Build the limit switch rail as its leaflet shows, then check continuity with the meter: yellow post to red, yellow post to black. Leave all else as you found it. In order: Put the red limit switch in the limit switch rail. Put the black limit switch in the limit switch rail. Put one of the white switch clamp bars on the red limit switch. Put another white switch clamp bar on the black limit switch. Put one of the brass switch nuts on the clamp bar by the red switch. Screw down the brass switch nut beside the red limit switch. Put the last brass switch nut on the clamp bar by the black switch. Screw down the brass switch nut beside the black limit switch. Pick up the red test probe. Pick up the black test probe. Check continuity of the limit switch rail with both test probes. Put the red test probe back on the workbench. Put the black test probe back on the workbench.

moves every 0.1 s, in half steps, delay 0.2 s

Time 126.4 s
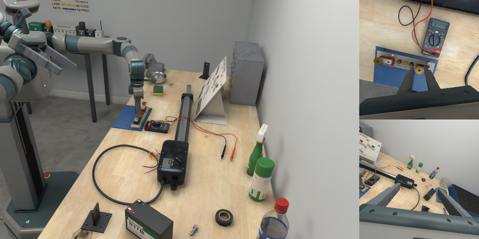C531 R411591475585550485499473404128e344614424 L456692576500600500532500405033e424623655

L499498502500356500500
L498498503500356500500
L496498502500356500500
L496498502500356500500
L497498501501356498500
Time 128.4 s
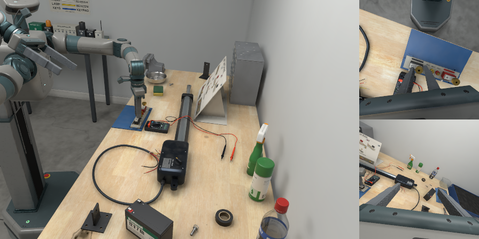C531 R411591475585550485499473404128e344614424 L456692575500600500459500591033e424625655

hold
hold
hold
L497498501500514500500
L497498501500556500500
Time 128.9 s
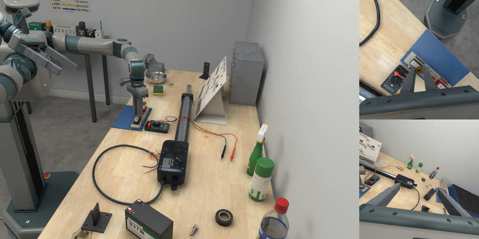C531 R411591475585550485499473404128e344614424 L456692575500600500434500575024e424625655

L497498501500600500500
L497498501500632500500
L496498502500644500500
L496498502500648500500
L498498503500650500500
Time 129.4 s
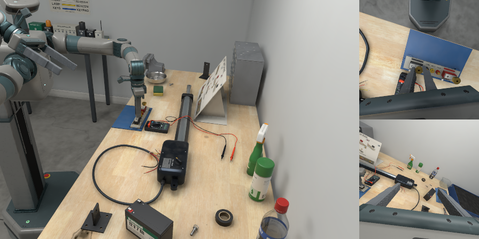C531 R411591475585550485499473404128e344614424 L456692575500600500481500598024e424625655

L498498503500650500500
L498498503500650500500
L498498503500648500500
L498498503500648500500
L498498503500648500500
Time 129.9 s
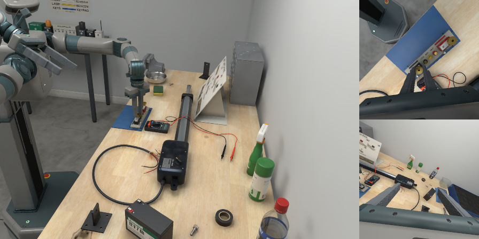C531 R411591475585550485499473404128e344614424 L456692575500600500576500565024e424624655

L498498503500644500500
L498498503500628500500
L498498503500612500500
L498498503500600500500
L498498503500588500500
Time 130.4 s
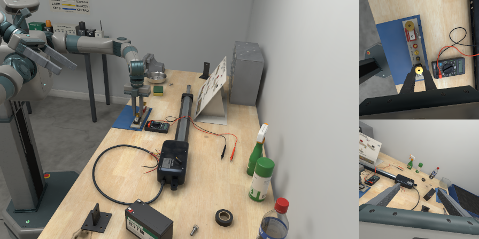C531 R411591475585550485499473404128e344614424 L456692575500600500598500480024e424624655

L498498503500570500500
L498498503500550500500
L498498503500538500500
L498498503500532500500
L499498502500532500500
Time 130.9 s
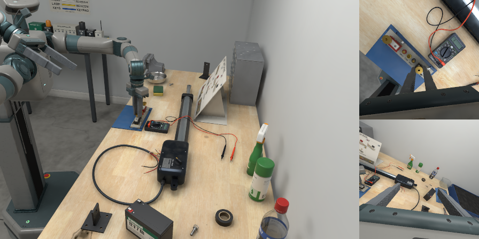C531 R411591475585550485499473404128e344614424 L456692575500600500569500428024e424623655

L499498502500530500500
L499498502500530500500
L499498502500530500500
L499498502500532500500
L498498503500532500500
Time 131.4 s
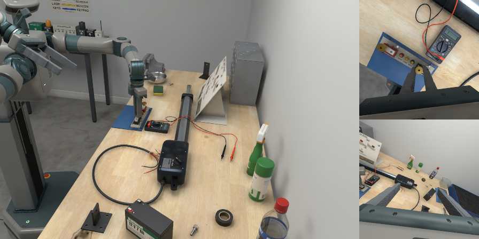C531 R411591475585550485499473404128e344614424 L456692575500600500553500415024e424623655

L498498503500532500500
L497498501500496500500
hold
hold
hold
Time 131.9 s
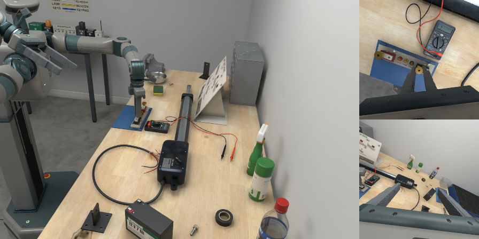C531 R411591475585550485499473404128e344614424 L456692575499600500536500407024e424623655

hold
L497498501500530500500
L497498501500560500500
L499498502500580500500
L499498502500580500500
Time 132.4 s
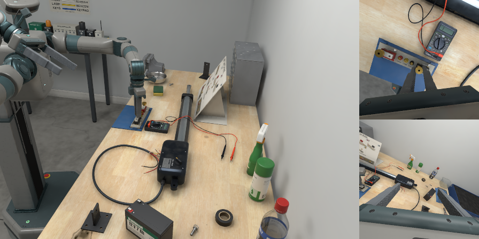C531 R411591475585550485499473404128e344614424 L456692575499600500537500407024e424623655

L499498502500568500500
L497498501500556500500
L497498501500536500500
hold
hold
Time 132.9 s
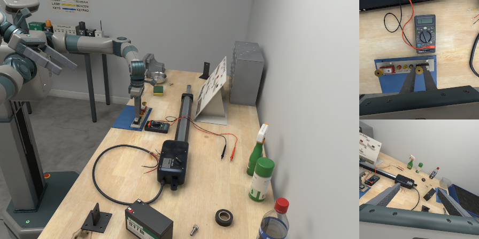C531 R411591475585550485499473404128e344614424 L456692575499600501489500401024e424623654

hold
hold
L497498501498502499512
hold
hold
L498498503500500500500
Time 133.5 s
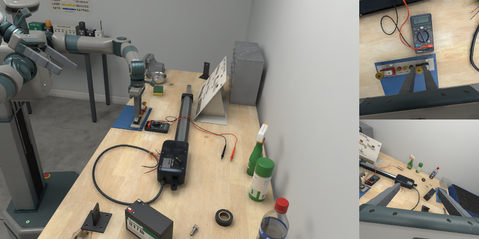C531 R411591475585550485499473404128e344614424 L456692575499600501484500401026e424623654

hold
hold
L496482502
L496454502
L500430504498494499500
L504420509495484497500
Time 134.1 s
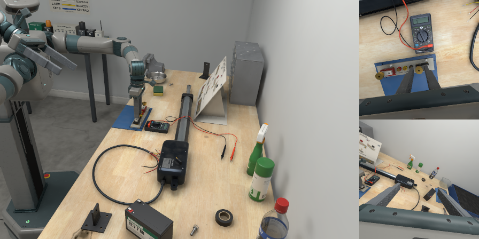C531 R411591475585550485499473404128e344614424 L456692575499600500484500401036e424623654

L508428518490468494500
L514440529486452492500
L517452535481438489500
L521456540479430488500
L524458542477426487500
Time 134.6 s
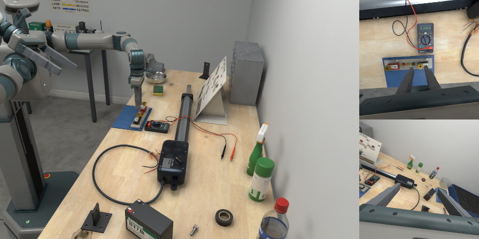C531 R411591475585550485499473404128e344614424 L457678578502600496498496400036e423616659

L525458544475424488500
L526460547474424490500
L525460549471426490500
L527460550470426492500
L527458553467426493500
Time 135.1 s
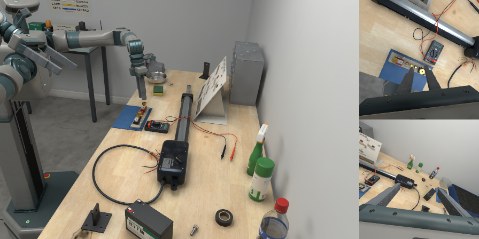C531 R411591475585550485499473404128e344614424 L462671585514598486541481411036e421614675

L528460555466426494500
L529458558465428493500
L528458560465430493500
L527458562462430494500
L528458564461430496500
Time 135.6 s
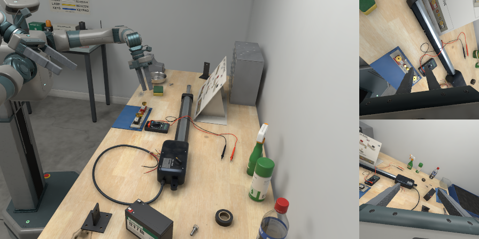C531 R411591475585550485499473404128e344614424 L469662596531592476580461455036e416614690

L528458567458430497500
L527458569455432497500
L527458573455434497500
L526456575454434496500
L524456578453436498500
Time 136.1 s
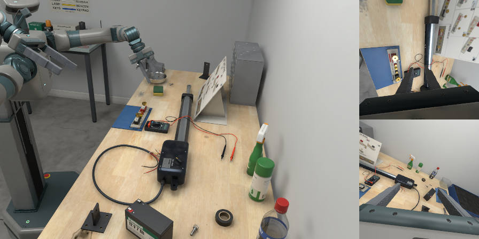C531 R411591475585550485499473404128e344615424 L475654609547583471588453510036e409618704

L523456580451436497500
L524456583448438498500
L523458585446440497500
L524456587446440497500
L522458591445440496500e454528548
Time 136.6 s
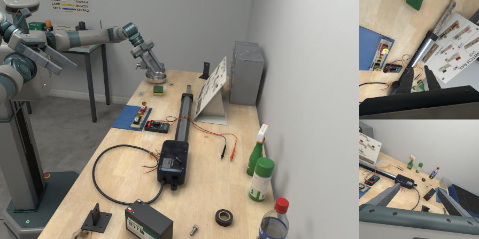C531 R411591475585550485499473404128e344615424 L480645624562572470571465561036e400623716

L521456593445440496500
L516464576454452496500
L509476549470470499500
L503488523487486499500
hold
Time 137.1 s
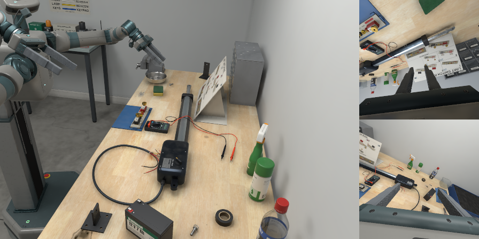C531 R411591475585550485499473404128e344615424 L485638640575561473541491591036e391629726

hold
hold
hold
hold
R501498503
R505498503503498499500
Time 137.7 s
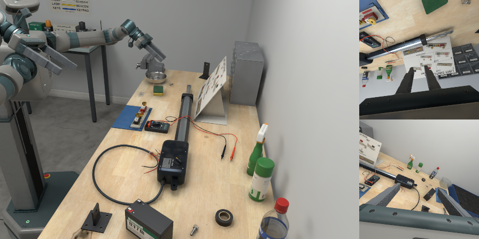C531 R411591475585550485499473404128e344615424 L486636645577558474532499595036e390630727

R510500506506498501500
R517500507509496501500
R520502509512496500500
R526502510512494500500
R532502512514494499500e521520503 Le503502499
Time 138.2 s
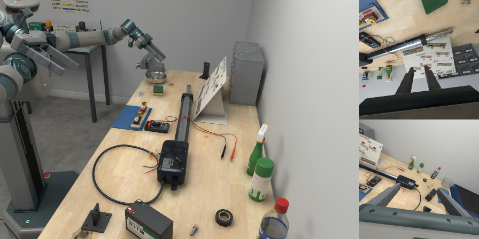C531 R414591476585551488500476403128e345615424 L486636645577558474532499595036e390630727

R539502513516492500500e524524502
R544502516517492498500e527524506
R551502520519492499500e531524506 Le503500499
R556502523519490499500e535522507
R561500526522490499500e537522508
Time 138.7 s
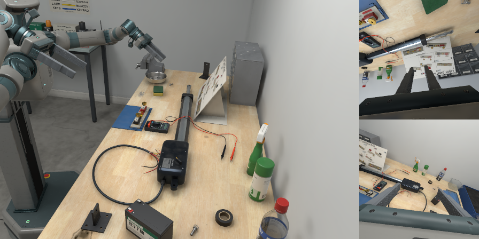C531 R422592478585552497505487401128e348619425 L486636645577558474532499595036e390630727

R568500530522488499500e539522509
R571502534522490499500e545522510
R573502537522488499500e551518516
R578500540522488499500e553516516
R581498544520488498500
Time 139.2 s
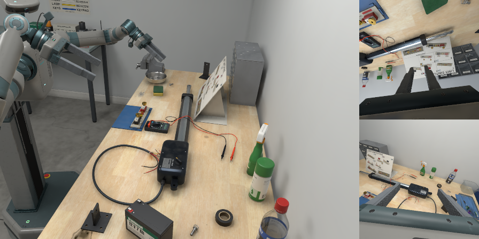C531 R435593483585551511512502401128e355623426 L486636645577558474532499595036e390629727

R583498548517488498500e559514518
R585498553517490498500e558504519
R587498557515490497500e559498522
R587500561514490499500e557498521
R587504561511490497500e556496523
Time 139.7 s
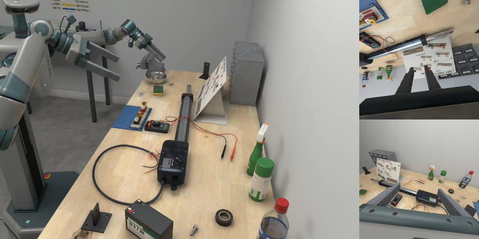C531 R453594492584549524520515403128e366626429 L486636645577558474532499595036e390629727

R584510562507492500500e558488527
R581516563504494500500e555488525
R578522565502494501500e556484527
R574532563497494501500e553482528
R570538563494496503500e555482529
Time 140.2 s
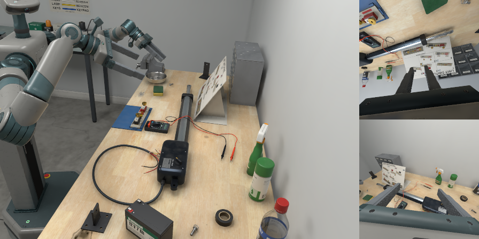C531 R471596504582548532525521406128e378624434 L486636645578558474532499595036e390629727

R566542561491496504500e551478532 Le500496500
R561546558489498503500e548476532
R555546552487498502500e543478529
R549544547486498501500e542478531
R544542544486498501500e539478529
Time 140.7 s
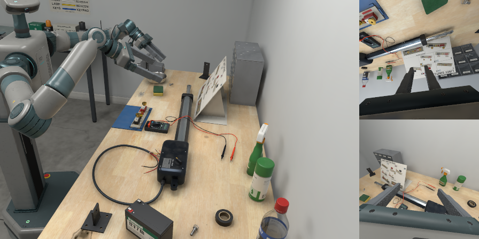C531 R485605516579552532527517405128e388619440 L486636645577558474532499595036e390629727

R540538539486498501500e535478527
R536534534487500499500e530476524
R530530529488500500500e526480522
R525528524488500500500e523480520
R521522519490500501500e521482519
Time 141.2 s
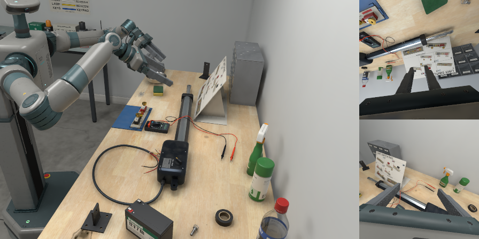C531 R495613524578555528528508404128e395615445 L486636645577558474532499595036e390629727

R517518514491500499500e518482517
R514514512492500498500e514490512
R508510509494500499500e512492511
hold
hold
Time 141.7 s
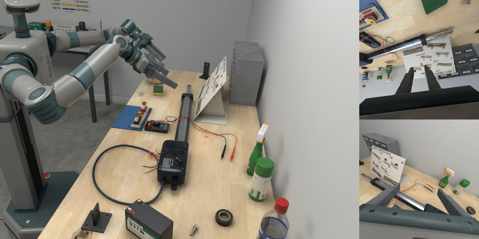C531 R499618528579557524528501404128e399611448 L486636645577558474532499595036e390629728

R499498502
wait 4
R495496501
R494494503
hold
R496496502
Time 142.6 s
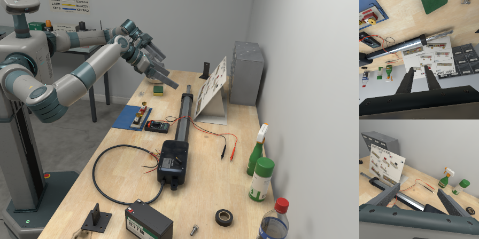C531 R500619528578557523528500404128e399610449 L486636645577558474532499595036e390629728

hold
hold
B501499498
B505497492
B510493481
B517489469
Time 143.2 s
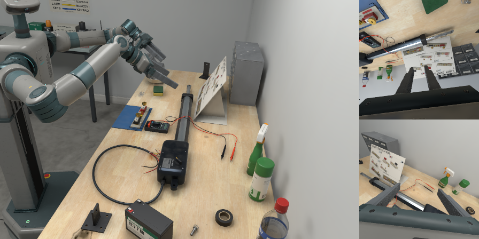C531 R500618528579557523528500404128e399610449 L486636644577558474532499595036e390629727

B523484457
B528479447
B532476438
B536473431
B539471424
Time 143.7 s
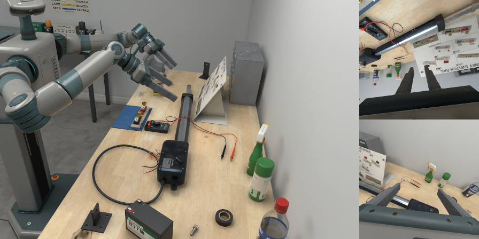C531 R501618494581558511514500401128e392610433 L504636611573558463545500589036e417629710

B541468420
B542468418
B542468418
B541468419
B540469423
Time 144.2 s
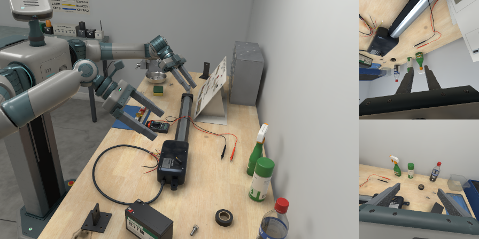C531 R489618429581558489486500401128e367610401 L524636540560558445568499573036e466629661

B537472428
B534475434
B530478442
B525482452
L499498506 B519486463
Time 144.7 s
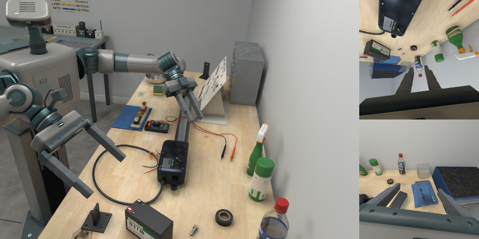C531 R463619377576558470463500407128e335610377 L525636476545558432584499555036e501629602

B513491475
B507495487
hold
hold
hold
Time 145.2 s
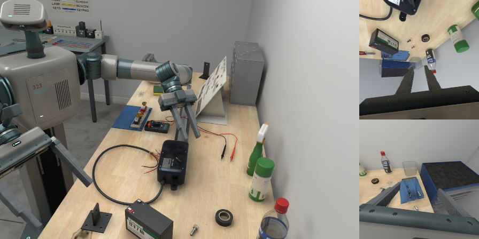C531 R446618354572557461452501412128e319610370 L519636445537558427590499544036e510629573

hold
hold
hold
hold
hold
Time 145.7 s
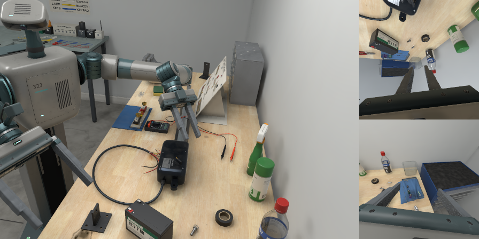C531 R446618354572557461452500412128e319610370 L519636446536558427590499544036e510629572

L516516544507514500500
R499498502 L535536584513528501497
L550550621520538502500
L554554635521544503500
L555554638521544503500
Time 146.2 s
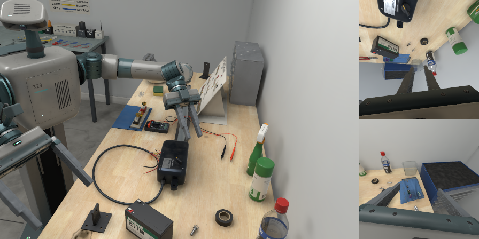C531 R446618354572557461452500412128e320610370 L522639453530561427593497536033e510629578

L553554637521544503497
L552554634522544501500
L552552634522544501500
L551554636524546502500
L553554637524544502497
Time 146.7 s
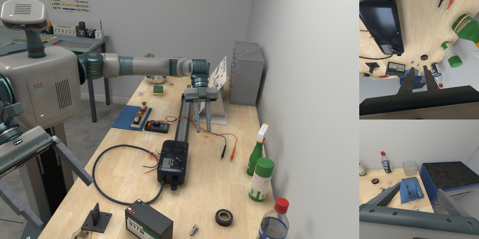C531 R447618354572557461452500412128e320610370 L534651480508572432600495506030e505630602

L558556628522542501500
L561558614520538502500
L569560593516532500500
L576564569513524501500
L584568542510516499500
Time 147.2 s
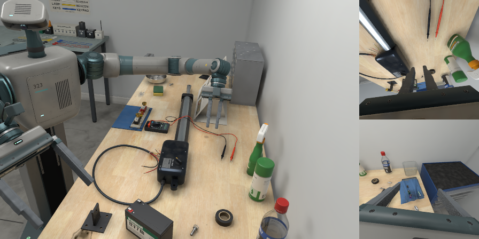C531 R447618354572557461452500412128e320610370 L545661504489581442598498479027e503631608

L591570518507510500500
L596572502
L593574491
L578574489
L557572489
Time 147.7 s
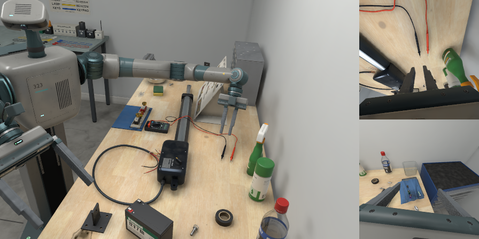C531 R447618354572557461452500412128e320610370 L562675513481584449594501467027e506633596

L538570494
L525566496
L513548498
hold
L500508500
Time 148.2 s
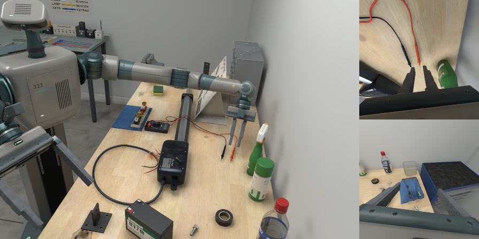C531 R447618354572557461452500412128e320610370 L575691511481584449594501466027e509636581

hold
L497498501501500498500
hold
L496500500
L496504500
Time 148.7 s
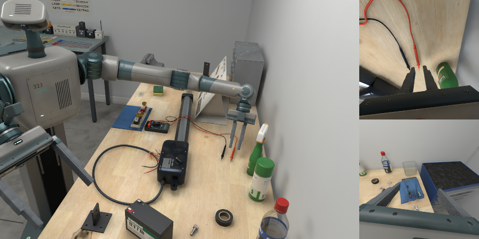C531 R447618354572557461452500412128e319610370 L575693511482584450594500467027e509638579

L494508499
L495510497
L493510496
L493510496501500498500
L493510496
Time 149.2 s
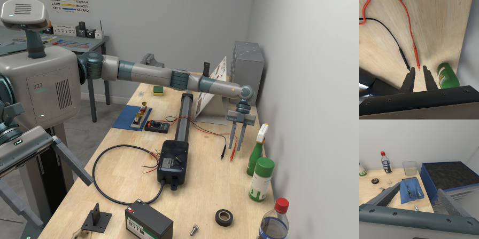C531 R447618354572557461452500412128e319610370 L575695511482585450594500467027e509638579

L494510499
L494510499
L494510499
L495512497
L495512497
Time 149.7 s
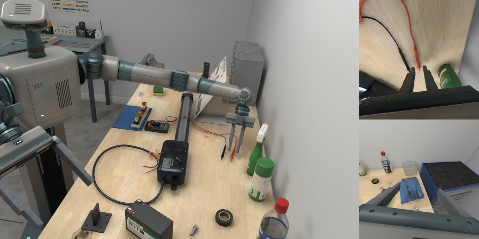C531 R447618354572557461452500412128e319610370 L574697510483585450594500467027e509640580

L496512500
L497512501
L497512501
L497512501
L497510501
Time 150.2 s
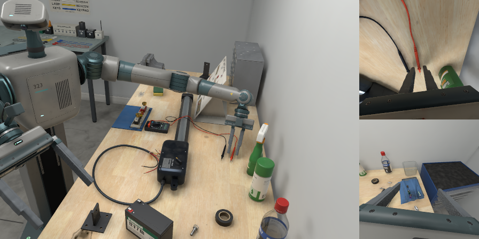C531 R447618354572557461452500412128e319610370 L574700509483585450594500467027e508641580

L497508501
L497506501
L496504500
L496504500
L497504501
